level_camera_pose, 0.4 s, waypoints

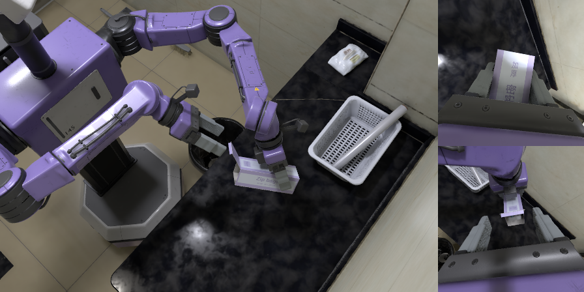R -51 883 446, 79 57 -23, 8 -47 -88, 76. L 114 1009 392, 29 86 -42, 9 -46 -88, 57. Camera 2035, -5 90 44, 100 6 0
R487721362579557477508453412076 L528752348529586458509454412057

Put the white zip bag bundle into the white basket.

R487720362578558476508453412076 L529752348529586458509454412054
